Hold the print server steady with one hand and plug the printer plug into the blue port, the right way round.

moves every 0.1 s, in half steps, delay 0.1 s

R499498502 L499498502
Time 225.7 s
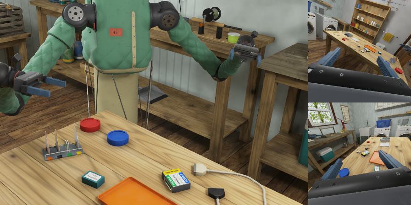C525 R420626534597512478480489403110e335694642 L604629636478507403403487521110e608701790

Re484486498 L499498502
R499496502e453464502
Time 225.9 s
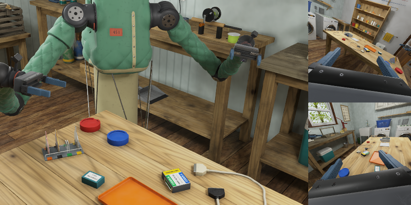C525 R421626534597512478480489403110e335694642 L604629636478507403403487521110e608701790

Re434448506
Re432444505
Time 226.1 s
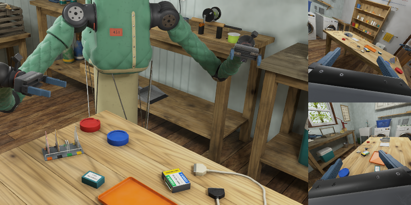C525 R421626534597512478480489403110e329690643 L604629636478507403403487521110e608701790

R497498503e437442505
Re439438504
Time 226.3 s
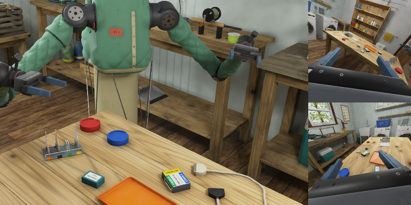C525 R421626534597512478480489403110e322684644 L604629637478507403403487521110e608701790

Re448438503
Re453438500
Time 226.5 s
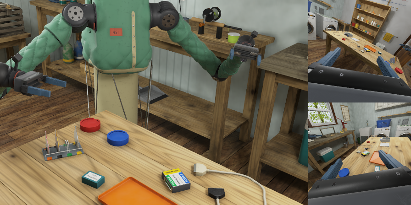C525 R421626534597512478480489403110e312674645 L604629636478507403403487521110e608701790

Re458438500
R499496502e463440497
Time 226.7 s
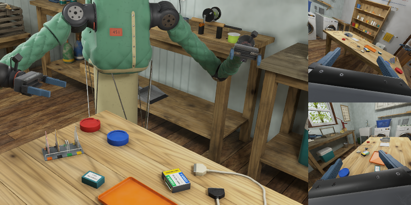C525 R420626534597512478480489403110e309670645 L604629636478507403403487521110e608701790

Re467442497
Re472444496
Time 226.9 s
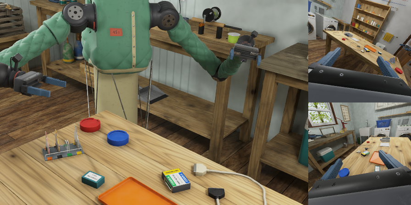C525 R420626534597512478479489403110e304663646 L604629636478507403403487521110e608701790

Re475444498
Re478446496
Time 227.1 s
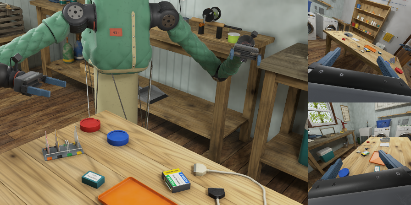C525 R421626534597512478479489403110e300657646 L604629636478507403403487521110e608701790

Re480448497
Re484454496
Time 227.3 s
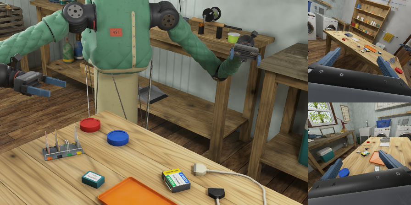C525 R420626534597512478479489403110e297651646 L604629636478507403403487521110e608701790

Re487452495
Re489456494
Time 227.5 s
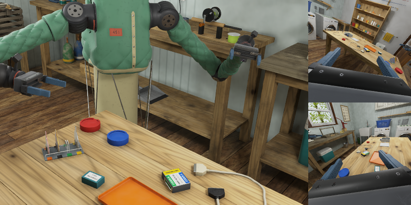C525 R420626534597512478479489403110e295645646 L604629636478507403403487521110e608701790

hold
hold
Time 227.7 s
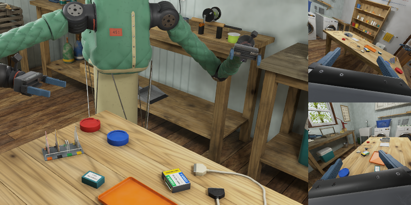C525 R420626534597512478479489403110e293639646 L604629636478507403403487521110e608701790

hold
R501498504500500500495 L498498499500500500484
R512498513501498503500 L490502486501502498500
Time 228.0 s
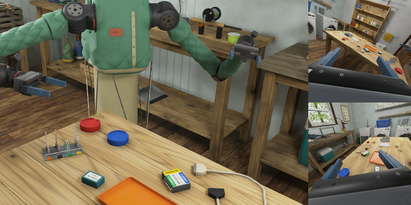C525 R420626534597512478479489403110e293639646 L604629636478507403403487521110e608701790

R527498520502496505500e507490487 L482508468503506499500
R546502525505494510500 L468516446505510498500
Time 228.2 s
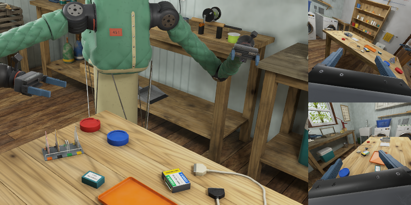C525 R421626535597512479480489403106e293639646 L603629635478508403403487521094e609701789

R560508528506494513500 L458522428507514498500
R572512530507494515500 L453524417508518496500
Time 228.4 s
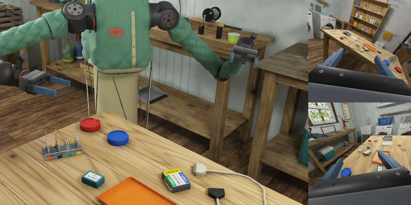C525 R426626537597516481482490402105e294637644 L599631629475509404404487524094e612699785

R575514527507494517500 L452522415508520494500
R580512526506496519500 L450522414511522493500
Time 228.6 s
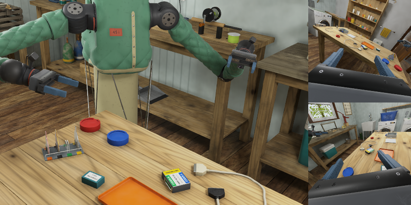C525 R433628540596521484485492401105e296636641 L594634620469513406405488530094e617696777

R579512522505498521500 L450520414511524493500
R581512518505500523500 L451518412512526491500
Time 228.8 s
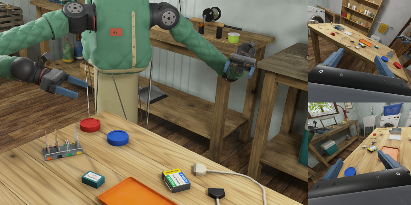C525 R442630542595528486487493401105e299634636 L589637611462517409408489537094e621692768

R580516514505502523500 L453518413512528491500e514484378
R582518508504506525500 L451516412512530490500e502488369
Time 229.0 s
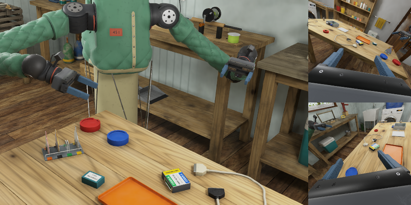C525 R450632544592536487488494401105e304632631 L584639601454522414411490545094e625689757

R578518500504510525500 L452516415512530490500e494490368
R577518493499514525500 L456514416511532487500e488486366
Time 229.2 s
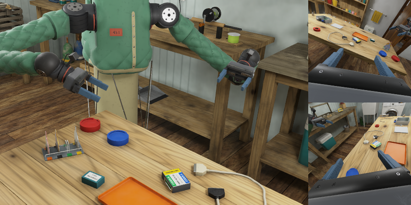C525 R460634544588545486487495401105e309629625 L579642591446527420416491554094e625688744

R572522488498518525500 L457516419511532487500e480486365
R575522480498524523500 L461514420509534486500
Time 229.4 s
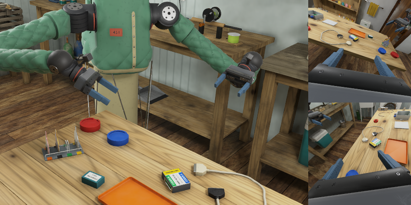C525 R468637543583552482483494402105e315625619 L574644582439533428422492563094e625686731

R573524475499528521500 L463516425510534484500
R573522473499532515500 L468516429508532484500
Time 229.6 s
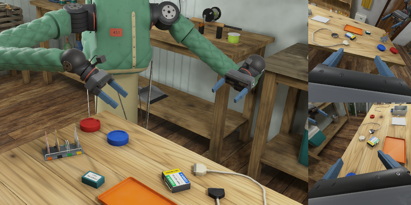C525 R476640541577559475475492403105e323622613 L570646573432538438430493571094e622684718

R570522470499534510500e586490450 L471516432508530484500
R569524467501540504500 L472520430508532484500
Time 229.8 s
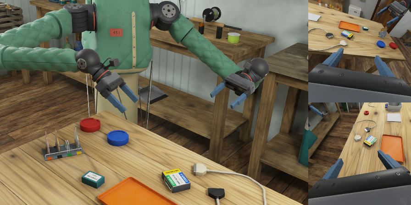C525 R484642537570563467465490407105e331620608 L567648565427544448439494579094e620681706

R565524466502544501500 L472522429506532483500
R565530466501546496500 L472526429504532482500
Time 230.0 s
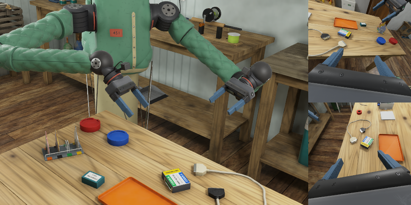C525 R493646532561565455449489415105e344620601 L563651555424551461452495588094e614675688

R562534465500550494500 L476530432504532482500
R557536465500552489500 L477532434504532482500
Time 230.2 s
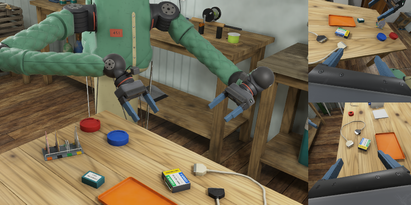C525 R501650528554564446435491425105e354623597 L560655547423557471463496593094e609670677

R552538468498552487500 L480534438502530482500
R545548469497546486500 L480538438500530481500
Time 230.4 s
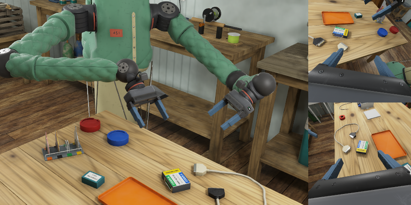C525 R505652525547563438425492435105e358626596 L559658542423560479471497596094e607668672

R536558470496540488500e586560492 L479542439500532483500
R525566473497528490500e566552498 L481544440500532483500
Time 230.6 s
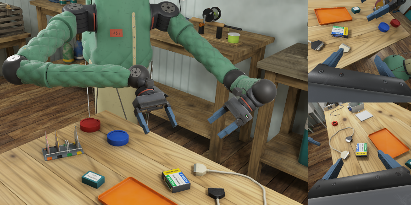C525 R511657522539560430414496449105e367632594 L557662535425565488483498598094e601662663

R519570477498520493500 L479546439499532480500
R509572482 L482550443497530480500
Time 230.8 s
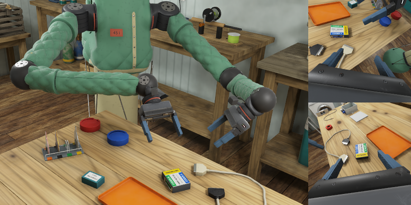C525 R514664518533558426409499459105e374636594 L555667528428569498495498600094e593656654

R505566485 L482548445496530482500
R500552487 L488538457497522486500
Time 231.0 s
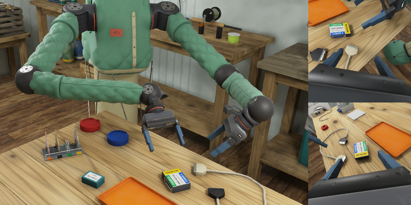C525 R516672516531558424407500463105e377641595 L553673521433574505507499600094e585649645

R503538492 L491526471497516490500
R503520497 L497512490
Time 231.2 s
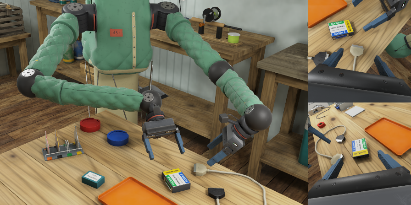C525 R516679514531558424407500463105e378645595 L551678516437577511516499599094e576642638

L497500501497502497500
L500498506499500497500
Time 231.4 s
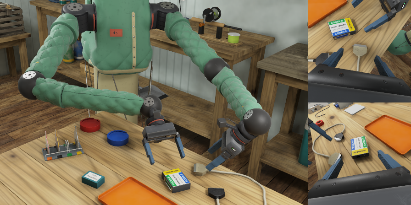C525 R516682514531557424407500462105e379646596 L551680514439578513520500598094e572639635

hold
hold
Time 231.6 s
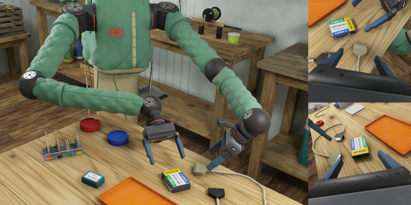C525 R516682514530557424407500463105e379646596 L551680514439579512520500598094e572639635

L496498505
R501496503
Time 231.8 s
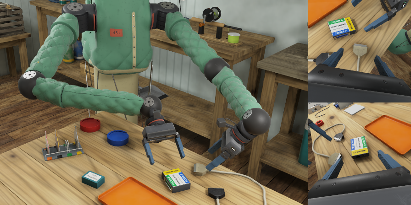C525 R516682514530557424407500463105e379646596 L551680514440579512520500598094e572639635

R501494504
R501492504
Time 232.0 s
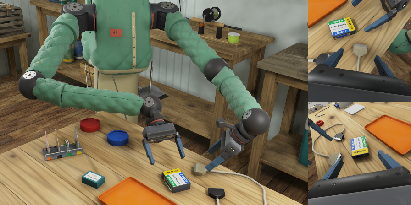C525 R516682514531557424407500463105e379646596 L551680514440579512520500598094e572639635

hold
hold
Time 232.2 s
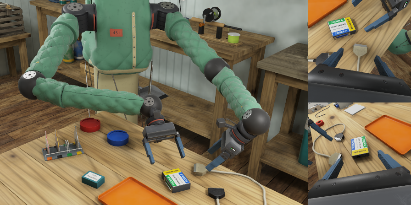C525 R516681514531557424407500463105e379646596 L551680514440579512520500598094e572639635

hold
R501502496e518502498 L495498507500498506500
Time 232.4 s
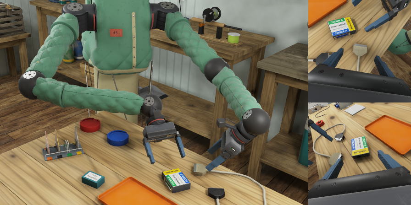C525 R516681514531557424407500462105e379646596 L551680514440579512520500598094e572639635

R503510491e520504499 L495500509502496513500
R504514489 L494502511503494520500
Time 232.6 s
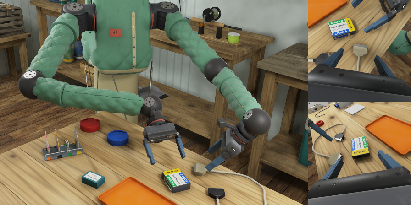C525 R517682513531557424407500462105e380646595 L551680514437577512519500598094e572639635

R505516487 L490504511504494525500
R505516485 L485514512503494527500
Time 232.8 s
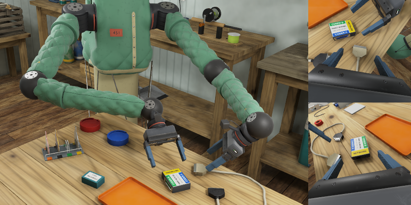C525 R517684512531557424407500463105e381646595 L551681515431572512516500599094e572641635

R506520483500498500480 L480522514503492527479
R505518485 L474528512502494518500
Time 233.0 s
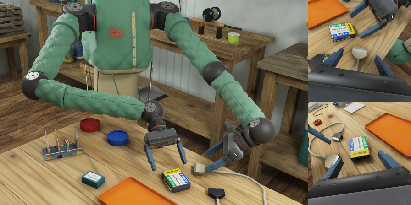C525 R518686510531557424407500462105e382647595 L549683515424564511514500599094e571643636

R505514487 L473530511
R504512489 L473524510
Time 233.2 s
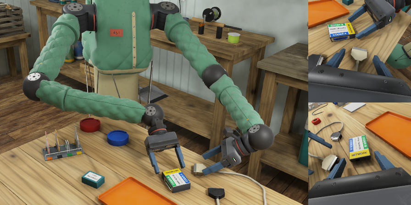C525 R519688508531558424408500462085e383648596 L547687516421560510512500599074e571647637

R503512491 L481520510
L489508507
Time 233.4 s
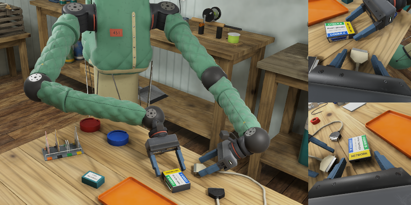C525 R519690506531558424408500462085e384649596 L544690516421560510512500599073e571650638

hold
L498494506
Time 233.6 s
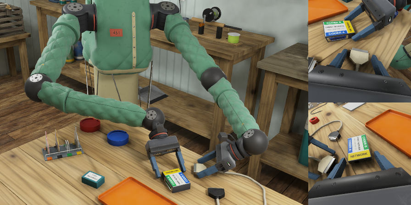C525 R519691506531558424408500462085e385649596 L544691516421560510512500599073e570651638

R499496502500500500460 L497494508500500500460
R501498503500500500460 L498496506500500500460
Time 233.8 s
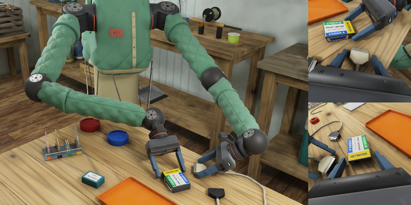C525 R519690506531558424408500462085e385649596 L544691516421560510512500599073e570651638

R501498503500500500460 L498496506500500500460
R499498502500500500460 L498496506500500500460
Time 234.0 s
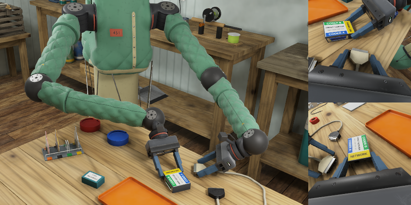C525 R519691506531557424408500462065e385649596 L544691516421560510513500599055e570651638

R499498502500500500490 L497496508500500500490
R499498502500500500490 L497496508500500500490
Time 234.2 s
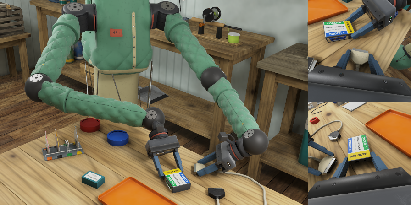C525 R519691506531558424408500462065e385649596 L544691516421560510513500599053e570650637

R499498502500500500490 L498496506500500500490
hold
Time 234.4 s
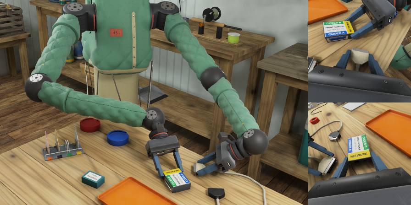C525 R519691506531558424408500462065e385649596 L544691516421560510513500599053e570651638

hold
hold
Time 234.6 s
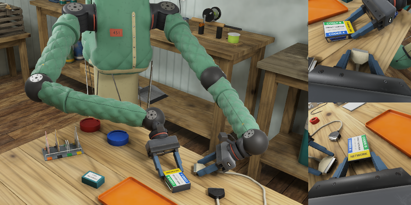C525 R519691506531558424408500462065e385649596 L544691516421560510513500599053e569650637

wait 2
L499490504500494500500
L498484499500488500500
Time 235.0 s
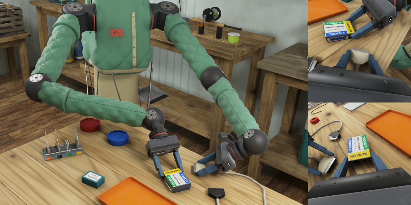C525 R519691506531558424408500462065e385649596 L544691516421560510512500599053e570650637

L499482491498480499500
L496482482500474500500
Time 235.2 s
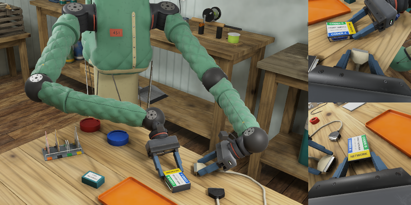C525 R519691506531558424408500462065e385649596 L544689515420560506507499600053e572652639

L497486473499468502500
L494488468499466502500e485512499
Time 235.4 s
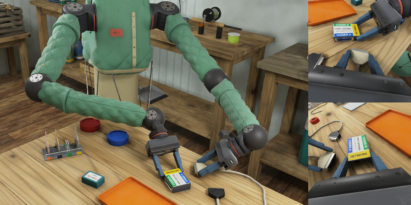C525 R519691506531558424408500462065e385649596 L544688513420560498497499600053e574654641

L491492467500464500500
L486498467500466500500
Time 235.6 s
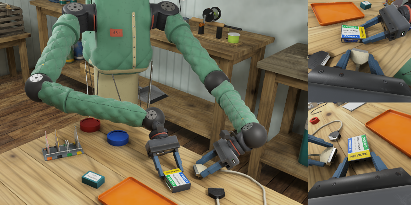C525 R519691506531558424408500462065e385649596 L543687509421560488484499599053e575657643

L483502471498470499500
L478508477498474499500
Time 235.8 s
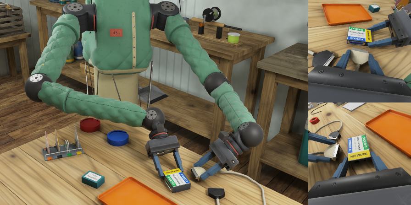C525 R519691506531558424408500462065e385649596 L542687505423560478472499596053e576660644

L478506486500484500500
L482502491
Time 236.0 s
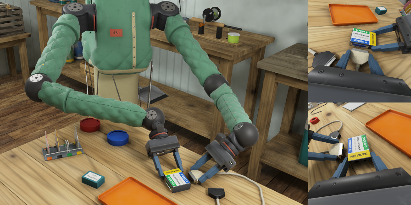C525 R519691506531557424408500462065e385649596 L539689503425560472464500593053e576662646

L488498498
hold
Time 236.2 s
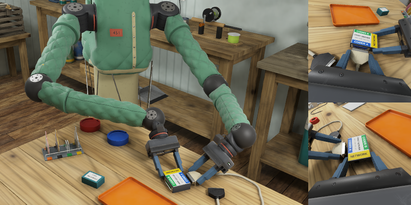C525 R519691506531558424408500462065e385649596 L538689502426560471463499593053e575663645

hold
L496496501501498498500
L494496498
